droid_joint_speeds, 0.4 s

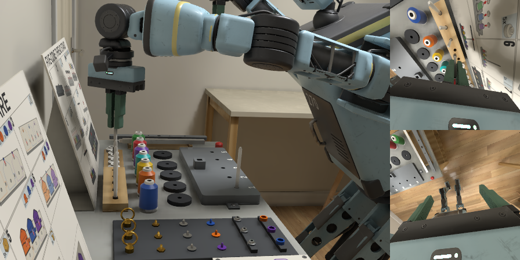R joints 160 34 -90 100 -52 105 -109, 406 -148 336, 0 0 -100, 0 -100 0, 110. L joints 135 30 -107 50 -74 93 -100, 660 323 140, -1 0 -100, 88 -48 -1, 6. Torso joints 383. Base. Camera 573 1288 383, -8 -96 -25, -100 7 7

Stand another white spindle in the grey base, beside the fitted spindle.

[0.00, 0.00, 0.00, 0.00, 0.00, 0.00, 0.00, 0.00, 0.29, 0.20, -0.03, 0.42, 0.09, 0.16, 0.21, 1.00, 0.000, 0.000, 0.000, 0.000]
